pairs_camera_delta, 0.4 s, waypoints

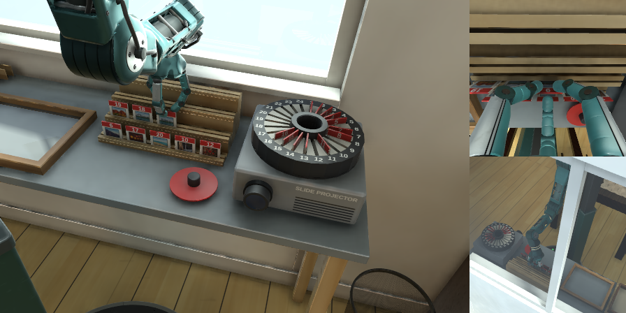R -164 -118 906, -6 77 64, 73 47 -50, 20, tips 0 -18 153, 16 9 153, -16 9 152. Base. Camera 591, 7 -77 -63

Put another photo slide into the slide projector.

position x=-1 y=+9 z=+8 rotation rx=+0.2 ry=-0.1 rz=+0.1 grip=+1 thumb thumb_x=+0 thumb_y=-1 thumb_z=+0 index index_x=+0 index_y=+0 index_z=-1 middle middle_x=-1 middle_y=+1 middle_z=+0 | base forward=+1 left=+0 turn_left=+0.0
